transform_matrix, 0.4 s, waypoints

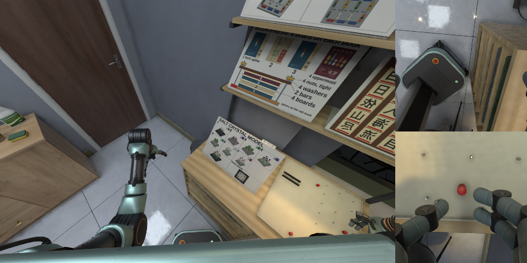R 150 -736 855, 0 0 -100, 77 -64 0, 25, tips 0 -22 145, 12 20 147, -12 20 147. L 474 213 965, 0 0 -100, 73 -68 0, 126, tips 0 75 145, 12 -74 147, -12 -74 147. Base. Camera 129 -6 1619, 66 -3 -75, -4 -100 0
right matrix: 0.640 0.768 0.002 0.150 0.768 -0.640 0.001 -0.736 0.002 0.001 -1.000 0.855; gripper: 0.025; thumb: 0.000 -0.022 0.145; index: 0.012 0.020 0.147; middle: -0.012 0.020 0.147
left matrix: 0.683 0.731 -0.002 0.474 0.731 -0.683 -0.002 0.213 -0.003 0.000 -1.000 0.965; gripper: 0.126; thumb: 0.000 0.075 0.145; index: 0.012 -0.074 0.147; middle: -0.012 -0.074 0.147
base: 0.000 0.000 0.000

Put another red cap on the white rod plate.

right matrix: 0.627 0.779 -0.001 0.146 0.779 -0.627 0.000 -0.738 -0.001 -0.001 -1.000 0.832; gripper: 0.024; thumb: 0.000 -0.020 0.145; index: 0.012 0.020 0.146; middle: -0.012 0.019 0.146
left matrix: 0.683 0.731 -0.003 0.475 0.731 -0.683 -0.003 0.213 -0.004 0.000 -1.000 0.965
base: 0.000 0.001 0.000
